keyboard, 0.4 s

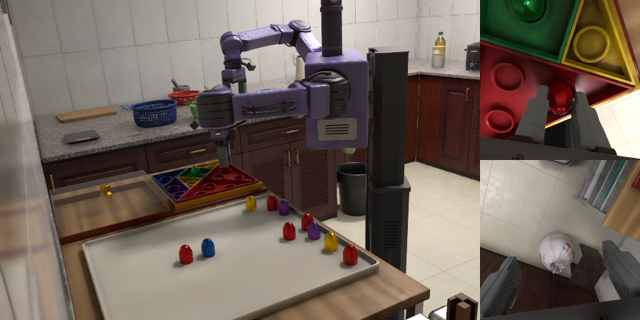R -39 302 1661, 0 100 0, -51 0 -86, 94. L -85 449 1383, 0 100 0, 21 0 98, 29. Base. Camera 502, -2 31 95, 100 8 0

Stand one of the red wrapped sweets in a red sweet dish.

L> f4 z10
